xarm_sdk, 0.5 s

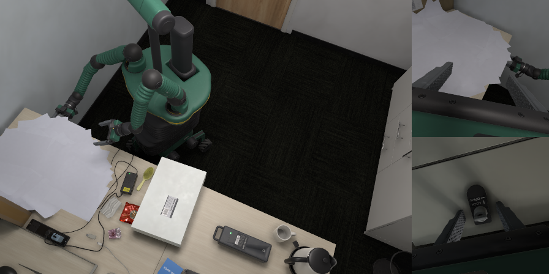R 647 -346 676, 91 41 0, -41 91 0, 64. L 493 44 947, 57 -63 -52, -73 -68 2, 110. Base. Camera 661 964 2528, -34 -30 -89, -74 67 6
right.set_servo_cartesian([647.1, -346.3, 675.6, -121.8, 89.8, -97.7])
right.set_gripper_position(492)
left.set_servo_cartesian([492.6, 44.5, 946.9, 177.7, -58.4, -45.4])
left.set_gripper_position(850)
base.move(0.0, 0.0, 0.0)

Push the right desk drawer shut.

right.set_servo_cartesian([648.2, -345.6, 675.4, -116.3, 89.9, -91.9])
left.set_servo_cartesian([492.6, 44.4, 946.8, 177.7, -58.5, -45.4])
base.move(-0.3, -0.1, 0.0)
